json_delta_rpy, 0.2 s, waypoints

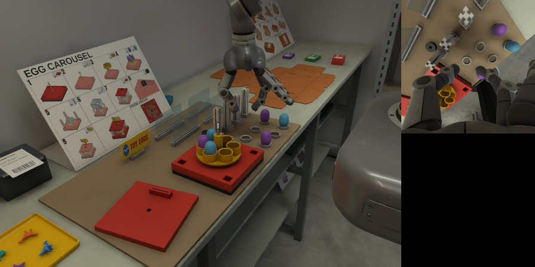R 520 -274 918, -3 -2 -100, -76 -65 4, 36, tips 0 -31 176, 30 125 157, 0 29 178, -30 122 160. Base. Camera 87 510 1314, 53 -70 -48, -81 -59 -4

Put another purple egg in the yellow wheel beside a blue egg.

{"arm": {"position": {"x": -3.6, "y": -37.7, "z": -10.1}, "rotation": {"roll": -0.2, "pitch": -0.1, "yaw": 2.2}, "thumb": {"thumb_x": 0.0, "thumb_y": 0.3, "thumb_z": -0.1}, "index": {"index_x": 0.0, "index_y": 0.1, "index_z": -0.1}, "middle": {"middle_x": 0.0, "middle_y": -0.2, "middle_z": 0.0}, "ring": {"ring_x": 0.0, "ring_y": 3.9, "ring_z": -3.9}}}
